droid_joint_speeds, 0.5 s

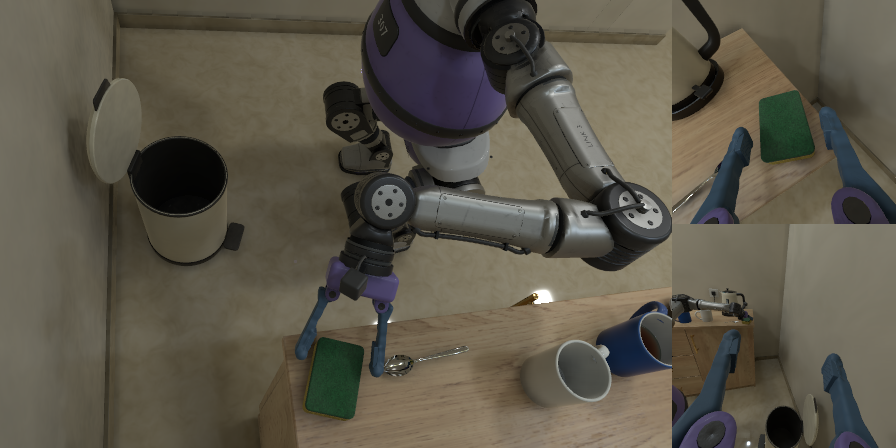R joints 61 36 -8 106 -74 74 -5, 475 -177 1130, 27 96 -7, 95 -28 -17, 100. L joints 51 98 -52 112 -140 85 89, 406 682 868, 29 77 -57, 94 -35 0, 84. Torso joints 32. Camera 560 788 1492, -25 -41 -87, -96 17 20

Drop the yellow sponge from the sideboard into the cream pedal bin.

[0.00, 0.00, 0.00, 0.00, 0.00, 0.00, 0.00, 0.00, -0.06, -0.04, -0.07, -0.16, -0.06, -0.17, 0.01, 0.16, 0.000]
